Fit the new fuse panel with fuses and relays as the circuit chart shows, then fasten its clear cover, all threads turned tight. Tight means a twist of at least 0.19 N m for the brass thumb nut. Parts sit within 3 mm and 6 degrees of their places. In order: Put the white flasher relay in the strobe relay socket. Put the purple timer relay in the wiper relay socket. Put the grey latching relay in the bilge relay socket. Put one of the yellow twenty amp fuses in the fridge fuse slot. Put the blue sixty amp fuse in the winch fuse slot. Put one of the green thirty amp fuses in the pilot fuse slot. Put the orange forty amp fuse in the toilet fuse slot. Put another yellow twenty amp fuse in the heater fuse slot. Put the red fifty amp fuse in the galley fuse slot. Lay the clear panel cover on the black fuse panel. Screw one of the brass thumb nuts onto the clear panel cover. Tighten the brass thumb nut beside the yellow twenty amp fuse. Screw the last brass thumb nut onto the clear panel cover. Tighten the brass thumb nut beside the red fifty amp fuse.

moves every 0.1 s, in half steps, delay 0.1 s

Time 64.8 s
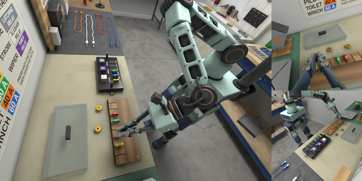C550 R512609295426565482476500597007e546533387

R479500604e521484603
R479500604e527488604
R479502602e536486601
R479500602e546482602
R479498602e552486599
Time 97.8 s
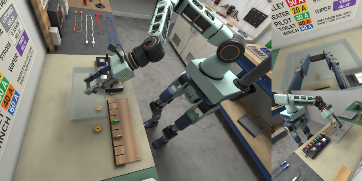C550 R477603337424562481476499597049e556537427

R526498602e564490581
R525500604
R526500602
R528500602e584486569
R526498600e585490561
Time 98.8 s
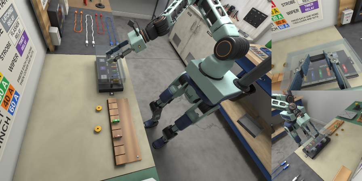C550 R491605387424562481476499597049e597532462

R500540502e491536509
R500532500e489532505
R500514500e496516503
R500504500e498504500
Re500498500
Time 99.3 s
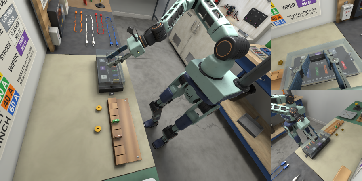C550 R491613388424562482476499597049e597539465

hold
hold
R500502500
R500506500
R500508500
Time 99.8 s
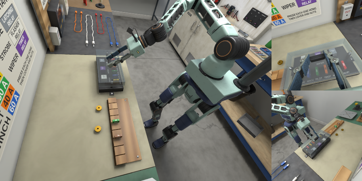C550 R491613388424562482476499597049e596539465

R500510500
R500510500
R500510500
R500508500
R502510500
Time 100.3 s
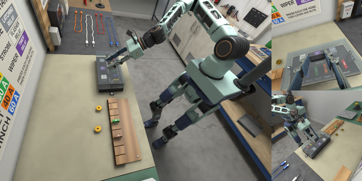C550 R491616388424562482476499597049e596542465

R502510500
R500510500
R500510500
R500514500
R500500500
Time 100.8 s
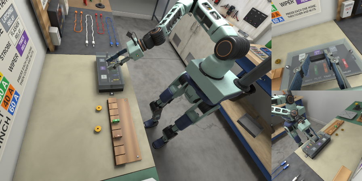C550 R491617388424562481476499597049e595544466

hold
hold
hold
hold
hold
R500502500500500500523
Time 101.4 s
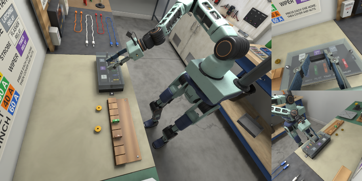C550 R491617388424562482476499597049e595543465

hold
hold
hold
hold
hold
R500492500
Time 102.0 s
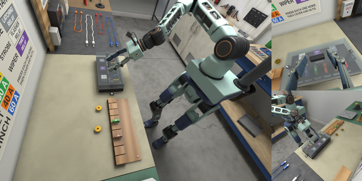C550 R491618388424562482476499597072e595544465

R500474498
R500462484500500496474
R500466452504500486500
R498478419507500477500e427418424
R498490401510498469500e413426404
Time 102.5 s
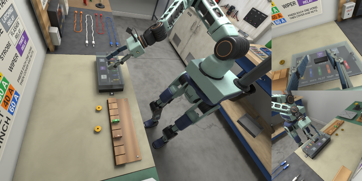C550 R491611383427566482476500597061e592533460

R501496395510498467500e414442397
R502498391508500467500e416462395
R502500391508500467500e420486397
R503500394508498467500e426504400
R503500394508498467500e428518396
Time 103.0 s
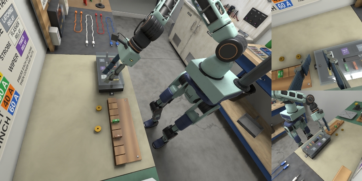C550 R490610355449585488475499597046e568520434

R503500394510500469500e431528391
R503500394510500469500e438534385
R501500393508498469500e447538376
R499500393508498469500e458544368
R499500393508500469500e468550353
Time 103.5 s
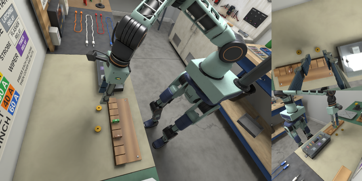C550 R489609326478597495474499597046e550528403

R500510401508500471500e482556355
R501542428504500480500
R500566456503500492500
R496562481
R497544496500500502500
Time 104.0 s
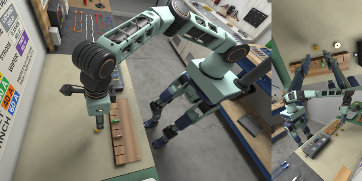C550 R489617304501600500474500596046e544543371

R498522502
hold
hold
hold
hold
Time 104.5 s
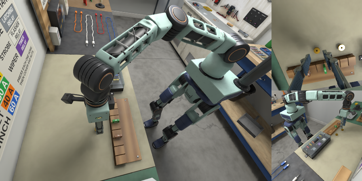C550 R488623303500600500473500596046e544545370

R498514500
R496530500
R496542500
R496544501e496528500
R498536500e498526504
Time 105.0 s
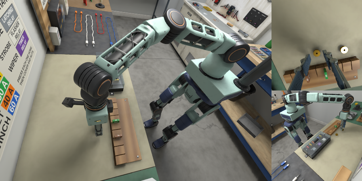C550 R488630303501600500474500596046e543548370

R500528500
R500514500
hold
R500502500500500500460
R500502500500500500460
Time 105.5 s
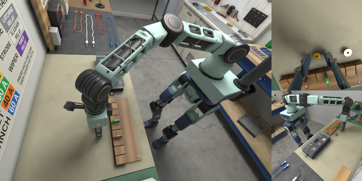C550 R488634303500600500474500596046e543552370

R500502500500500500460
R500502500498500500462
hold
hold
hold
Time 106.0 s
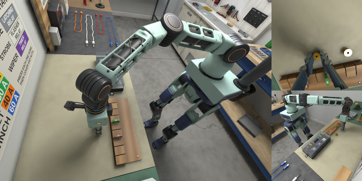C550 R488635303500600499474501596023e543552370

hold
hold
hold
R500476500
R500450500502500500500
R500420502
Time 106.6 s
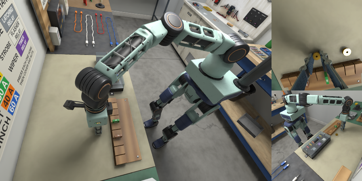C550 R487631303500600500474500596023e543551371

R501408506
R501412536502502500500
R508436567e501456569
R511464590e502468599
R511488602e505478605
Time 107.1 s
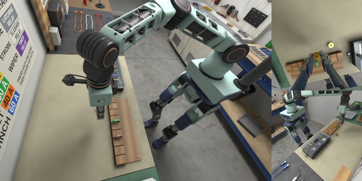C550 R489611313499600501475499597023e544538378

R511500604500502498500
R511500604
R513498604
R513498604e527486590
R511500602500500500500e530490586
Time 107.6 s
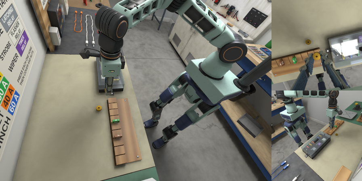C550 R493611342499600501475499597023e549531405

R509502590e528492570
R507508559
R504516531
R502514512
hold
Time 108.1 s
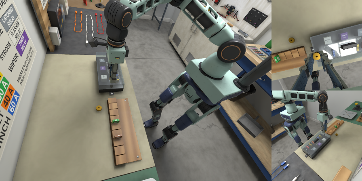C550 R496613359499600501475499597023e555530421

hold
hold
R498500500
R496502501
R494506501
R496508501
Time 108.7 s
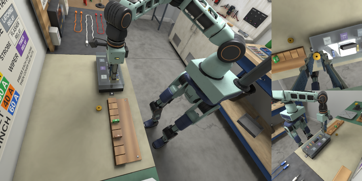C550 R495613360499600501475499597023e555530422

R500508500
R504510500
R504510500
R502510500
R498510500
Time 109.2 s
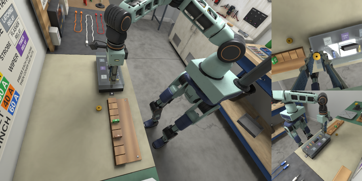C550 R496616360499600501475499597023e555531422

R498512500
R498510500
R498510500
R498514500
R498500500
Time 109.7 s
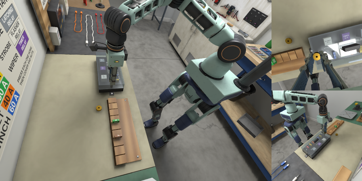C550 R496617360499600501475499597022e554532422

hold
hold
hold
hold
hold
R498502500500518500500
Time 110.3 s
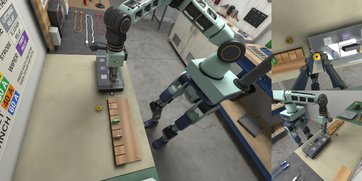C550 R496617360500600501475499597022e555532422

R498502500500550500500
R498504500500576500500
R498504500502590500500
R498504500502592500500
R498504500502592502500
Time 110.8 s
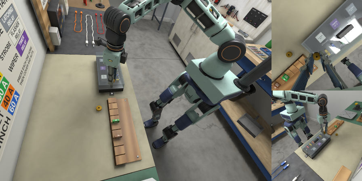C550 R496617360500600501533500595022e555528420

R498504500502594502500
R500504500502594500500
R500504500502594500500
R500504500502592500500
R500504500502592500500
